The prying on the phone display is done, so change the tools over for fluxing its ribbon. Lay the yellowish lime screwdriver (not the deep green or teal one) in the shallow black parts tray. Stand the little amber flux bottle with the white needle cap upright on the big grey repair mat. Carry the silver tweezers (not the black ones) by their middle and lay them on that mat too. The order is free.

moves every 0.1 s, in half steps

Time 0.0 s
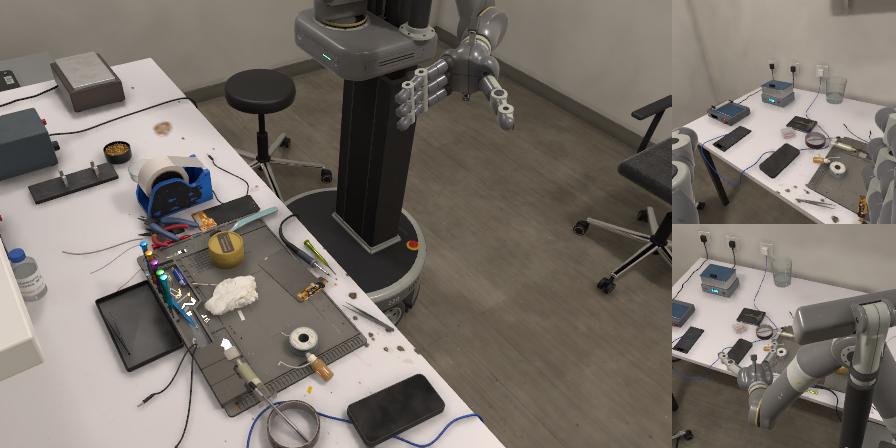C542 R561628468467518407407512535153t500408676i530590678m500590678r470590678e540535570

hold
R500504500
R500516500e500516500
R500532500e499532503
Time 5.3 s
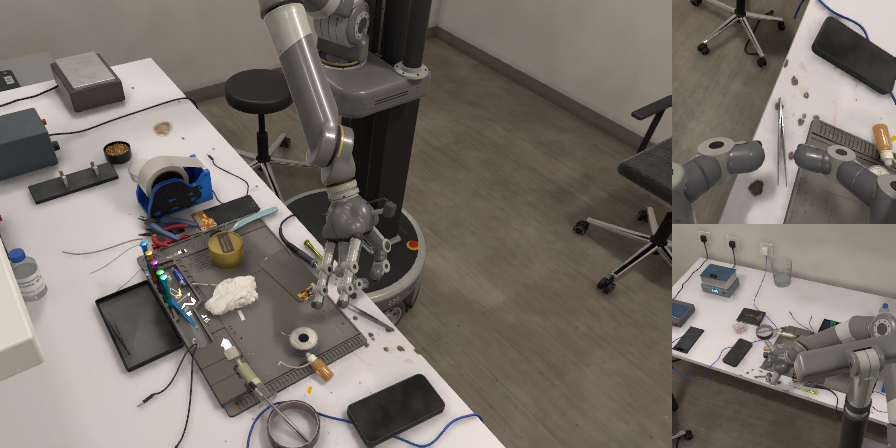C542 R528707437532579448441474424023t500473658i530625657m500519660r470625657e475588543

R487520486505484506500t500505500e452552487
R495512494504490503500t500505500e469534495
Rt500501500m500499500e490512498
R503498501t500502499i500498502m500495498r500498502
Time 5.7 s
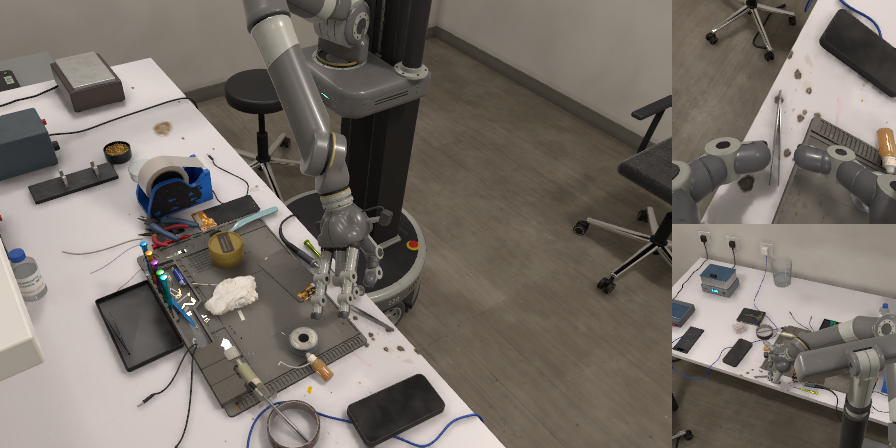C542 R527709436533581452446474420019t500477658i530625657m500518660r470625657e469595541

Rt500501500i500499500m500499500r500499500
R499502498t500502500i500500499m500501500r500500499
R506510493t500502500m500503501
R511522486i500503497r500503497
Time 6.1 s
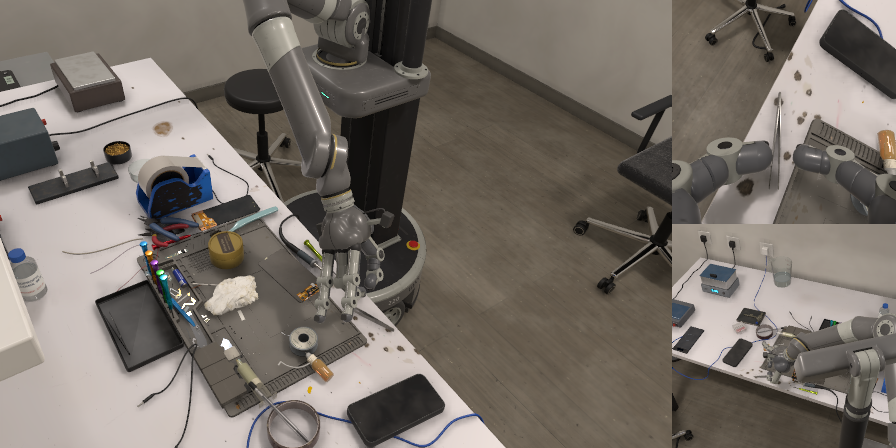C542 R527710435533581452446474420016t500478658i530620661m500518660r470620661e469596540

R513532481498502501500i500503497r500503497
R513536481i500503497r500503497
R512534483r500503497
R509532487i500503497r500506495
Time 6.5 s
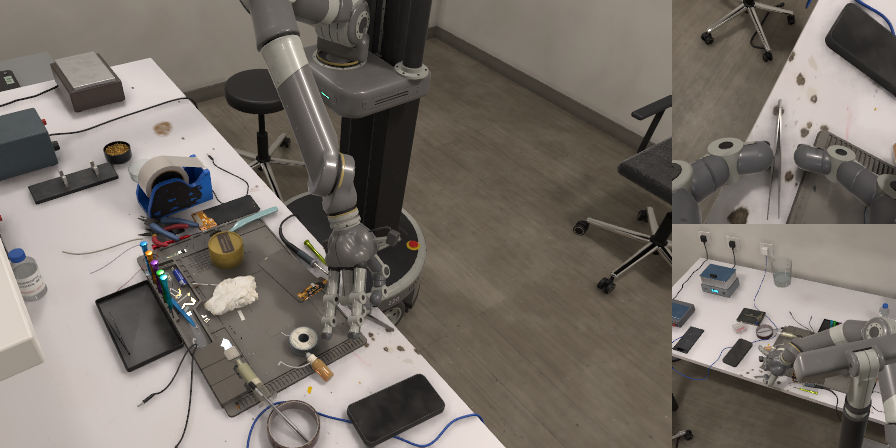C542 R530718430532581451446474420017t500479658i530618663m500518660r470618663e473601535

R503524492i500503497
R504516498i500503497r500505496
Rr500503497
Ri500505496
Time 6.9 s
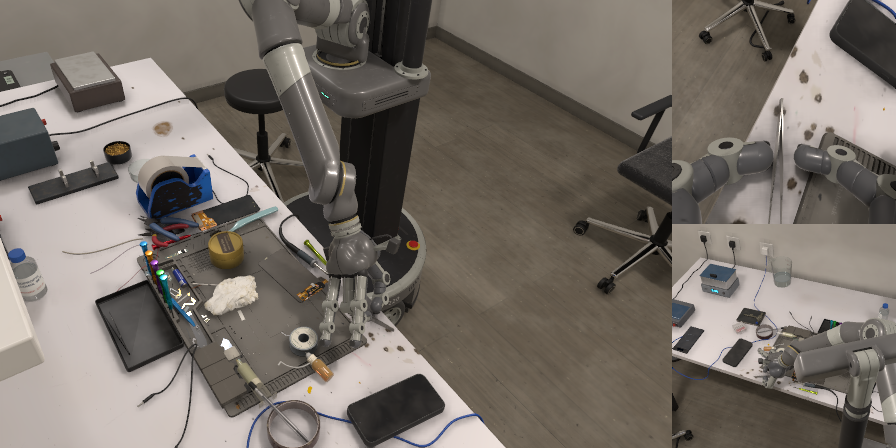C542 R531721430532581451445473421017t500479658i530615665m500518660r470623658e475603533

R500498500i500506495
hold
R500500500i500505496
R500504500i500505496
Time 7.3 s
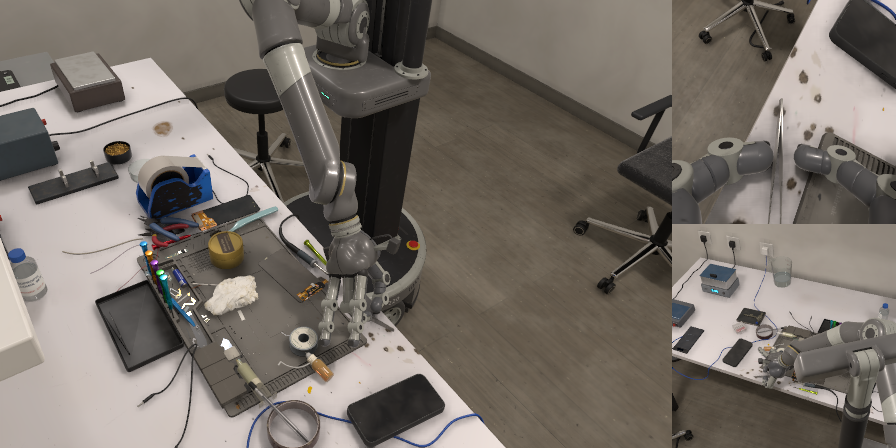C542 R531721430532581451445473421017t500479658i530619662m500518660r470625657e475603533

R500506500i500505496
R500508500i500503497
R500510500500498500500
R500510500
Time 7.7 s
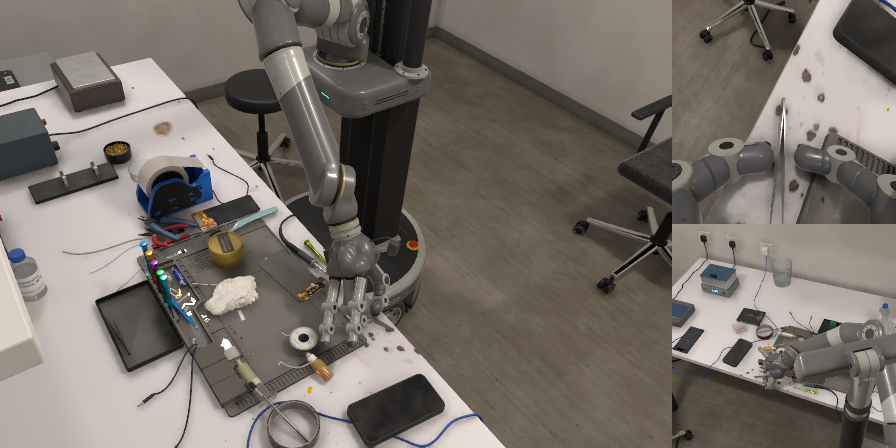C542 R531723430533581451446473420016t500479657i530623658m500518660r470625657e475604532

R500512500t500500501
R500500500
hold
Rt500498502
hold
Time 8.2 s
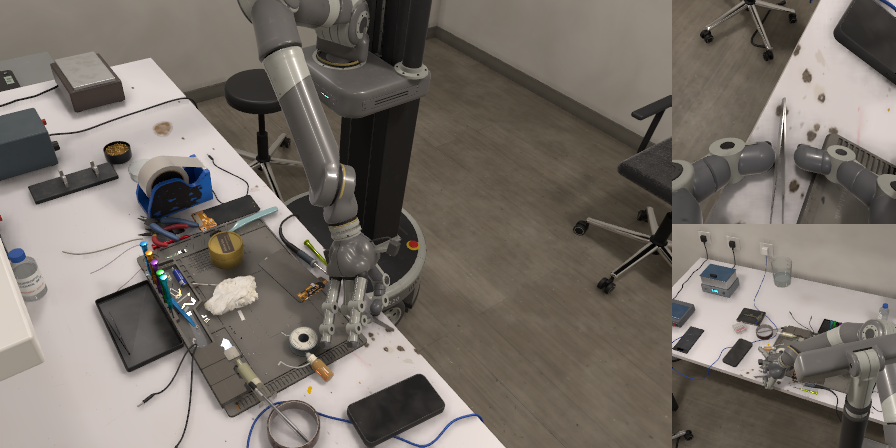C542 R531723430533581451446473420016t500480658i530624657m500518660r470625657e475604532

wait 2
R500500500
Rt500503501m500496500
Rt500504500m500495500
Rt500505500
Rt500504500m500495500
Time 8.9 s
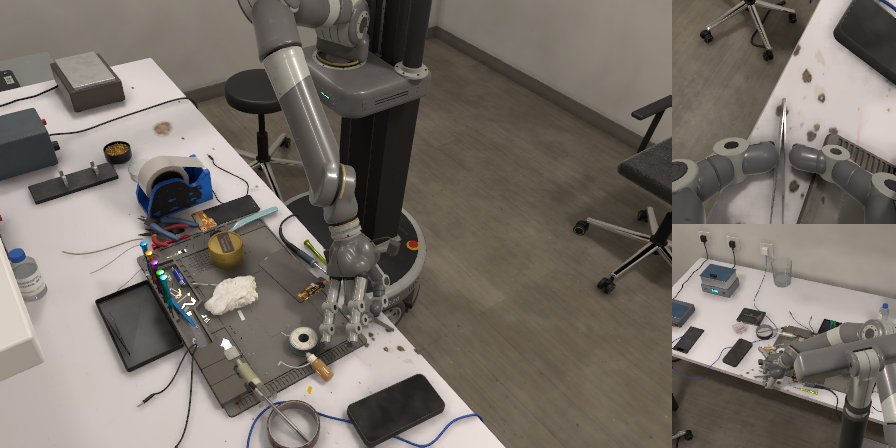C542 R531723430533581451446473420008t500483658i530624657m500514660r470625657e475604532

Rt500504500m500495500
Rt500504500m500495500
R497500499t500504500m500495500
Rt500504500
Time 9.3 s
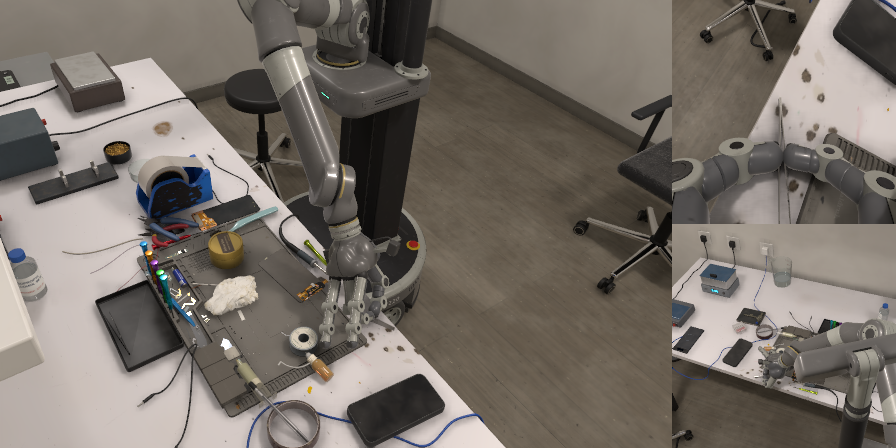C542 R531723430533581451446473420000t500487658i530624657m500509660r470625657e474604532

Rt500500499m500499499
Rt500501498i500498502m500496497r500498502
Rt500503496i500493506m500493495r500493506
Rt500505496m500491495
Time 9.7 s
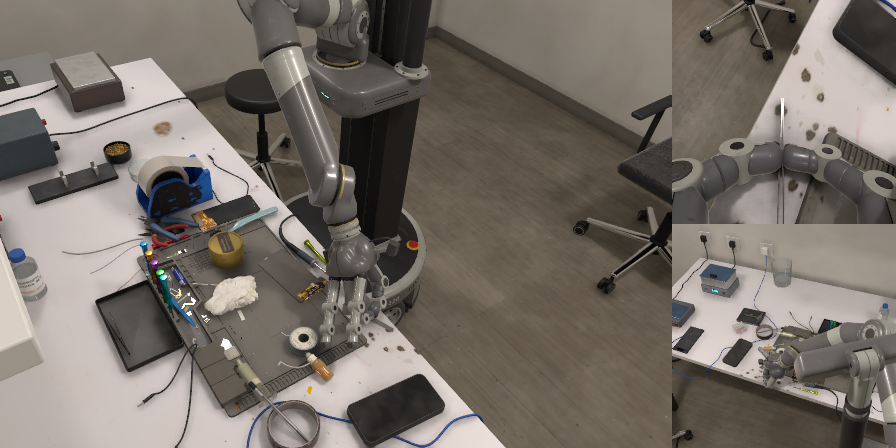C542 R531723429533581451446473420000t500487657i530621661m500507659r470621660e474604532

Rt500505497i500492506r500492506
Ri500492506r500492506
Rt500503499i500492506m500495498r500492506
Rt500502499i500492505m500497499r500492505
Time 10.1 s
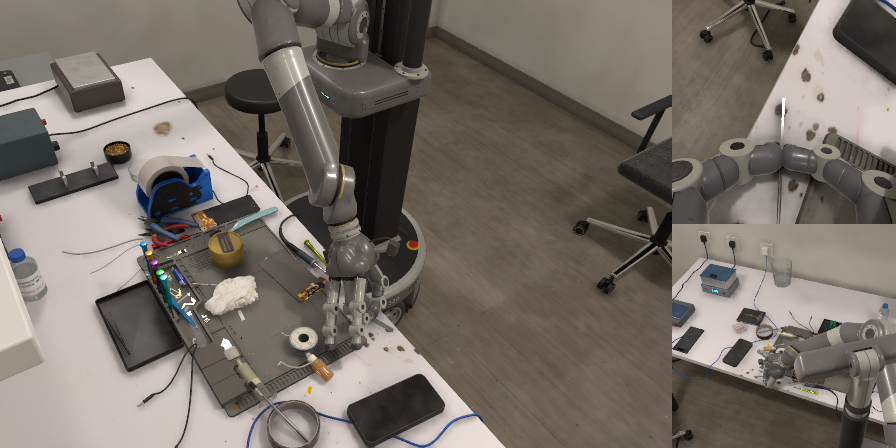C542 R531723429533581451446473420000t500487657i530611668m500507659r470612667e474604532

Ri500492505r500492505
Rr500493504
R500498500i500495503r500494503
R500492500
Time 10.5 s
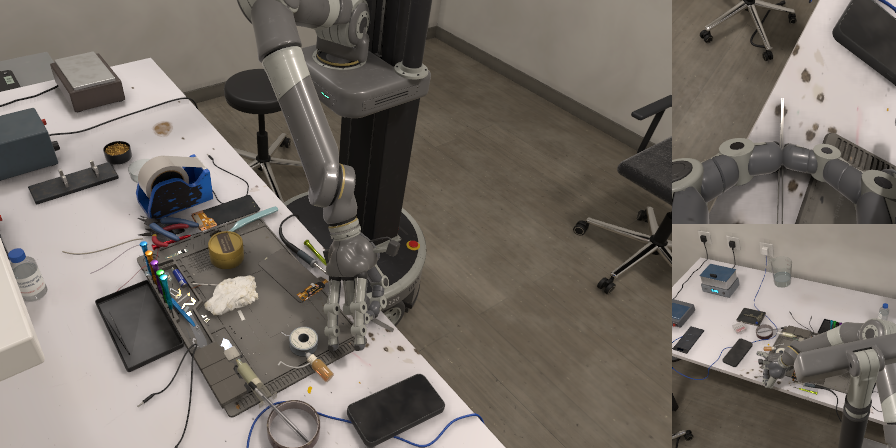C542 R531722429533581451446473420000t500487658i530604672m500507659r470603672e474604532

R498484501r500498501
R494476501500502500500
R485470501500504500500r500501500
R465472501500506500500
